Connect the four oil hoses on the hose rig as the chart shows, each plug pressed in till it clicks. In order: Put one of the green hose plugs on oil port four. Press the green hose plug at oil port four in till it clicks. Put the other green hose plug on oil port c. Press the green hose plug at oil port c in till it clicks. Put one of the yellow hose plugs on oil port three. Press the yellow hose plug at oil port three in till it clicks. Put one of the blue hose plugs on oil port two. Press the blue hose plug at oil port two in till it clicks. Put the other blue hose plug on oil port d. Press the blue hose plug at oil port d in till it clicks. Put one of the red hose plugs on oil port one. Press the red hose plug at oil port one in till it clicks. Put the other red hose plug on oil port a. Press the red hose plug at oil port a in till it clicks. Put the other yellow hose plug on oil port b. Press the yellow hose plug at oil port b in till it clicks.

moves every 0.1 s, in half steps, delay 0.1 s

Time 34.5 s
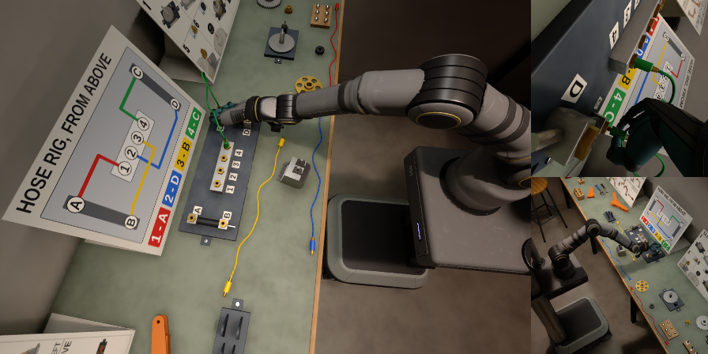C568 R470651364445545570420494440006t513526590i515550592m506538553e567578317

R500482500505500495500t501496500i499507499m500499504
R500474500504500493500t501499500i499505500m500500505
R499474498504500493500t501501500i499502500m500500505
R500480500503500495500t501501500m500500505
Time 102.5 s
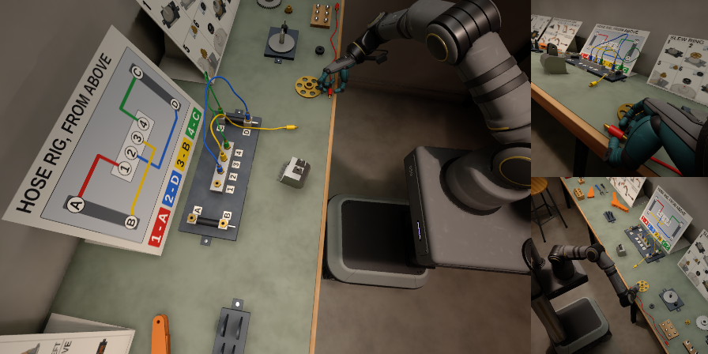C568 R552665390490584447401488499012t515522590i514557591m505537562e588584356

hold
hold
R500500500
R499502498
hold
Rt499500500
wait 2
Rt500504500i501495500
hold
R498502501t500504500i501495500
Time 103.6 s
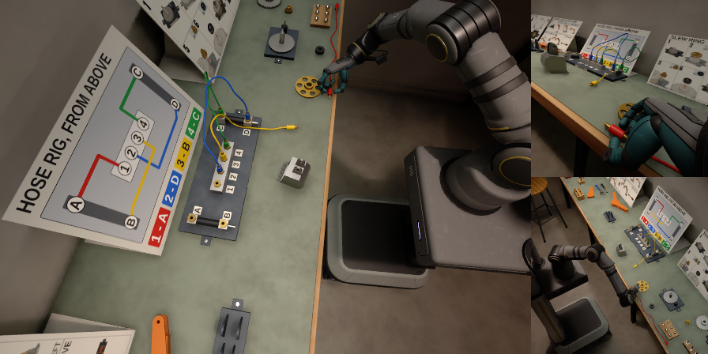C568 R553666390490584447401488499011t515523590i514556591m505537562e588584356

Ri500495500
Ri500495500
Rt499502500i500497500
Rt499500500i500498499
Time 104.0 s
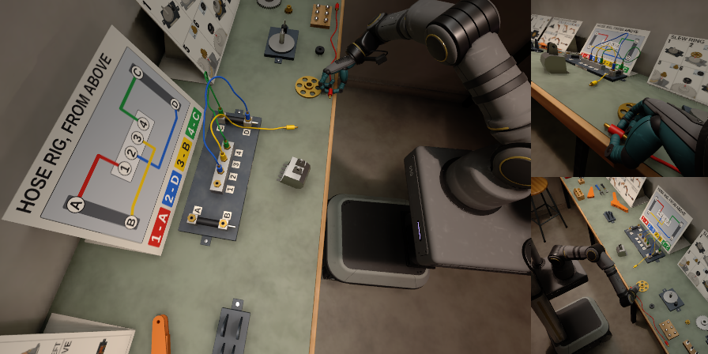C568 R552666390490584447401488499004t515527590i515550592m505537562e588584356

Rt500504498i501495497m500500498
Rt501508495i502491494m500500497
Rt501509495i502491494
Rt500507498i501493497m500500497
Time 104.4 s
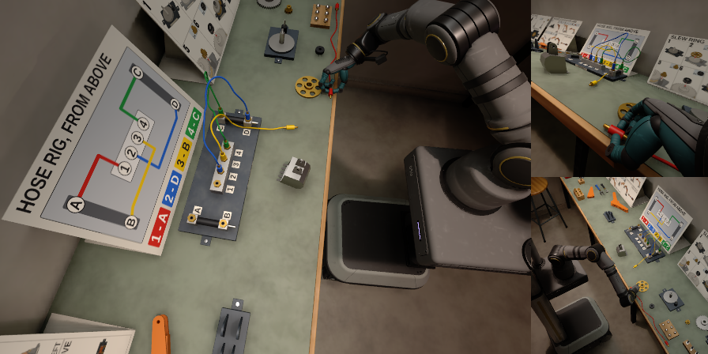C568 R552666390490584447401488499002t515528589i515548591m505537560e588584356

Rt500504500i500495499
Rm500500497
Rt501504499i501495498
Rt501505498i501494497m500500497
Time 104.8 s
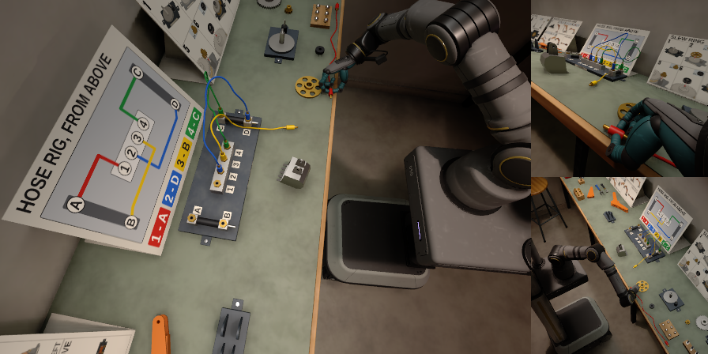C568 R552666391490584447401488499002t515528590i515548592m505537557e588584356

Rt501507497i501493496
R499498498t501504498i501495497m500500498
R499490498m500501498
R499476496
R498460492i501496498
